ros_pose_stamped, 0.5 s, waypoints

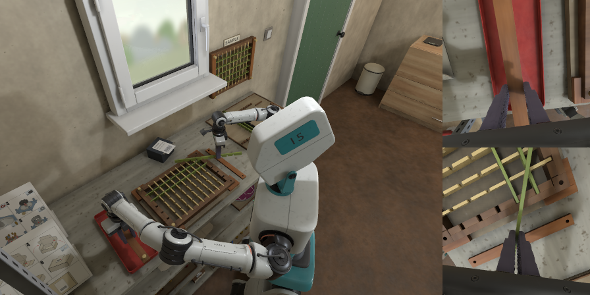R 398 -373 91, 0 0 -100, 44 -90 0, 5. L 620 208 111, 0 0 -100, -50 -87 -1, 29. Base. Camera 136 623 1147, 17 -70 -69, -96 -26 2
right_pose: {position: {x: 0.3979, y: -0.3727, z: 0.0908}, orientation: {x: 0.974, y: 0.227, z: 0.000, w: 0.000}}
right_gripper: {position: 0.0053}
left_pose: {position: {x: 0.6205, y: 0.2083, z: 0.1110}, orientation: {x: -0.966, y: 0.257, z: -0.001, w: 0.003}}
left_gripper: {position: 0.0291}
base: {forward: 0.0000, left: 0.0000, turn_left: 0.000}

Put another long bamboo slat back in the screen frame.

right_pose: {position: {x: 0.4687, y: -0.2246, z: 0.0889}, orientation: {x: 0.886, y: 0.463, z: 0.000, w: 0.000}}
right_gripper: {position: 0.0003}
left_pose: {position: {x: 0.6204, y: 0.2083, z: 0.1114}, orientation: {x: -0.966, y: 0.257, z: -0.001, w: 0.002}}
left_gripper: {position: 0.0004}
base: {forward: -0.0002, left: 0.0001, turn_left: 0.000}
